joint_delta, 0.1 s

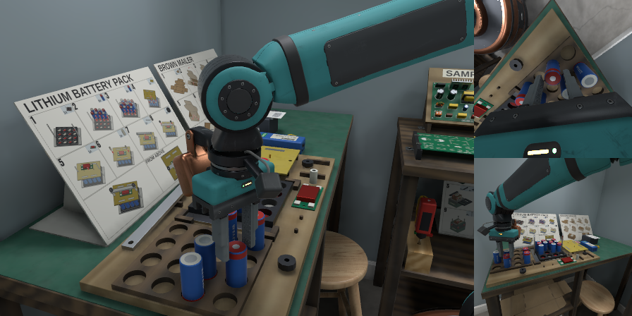R joints -35 -5 112 0 73 58, 496 307 894, 0 0 -100, 38 92 0, 40. Camera 289 711 1217, 42 -83 -38, -90 -45 -1

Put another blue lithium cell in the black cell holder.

R500501504500495501500
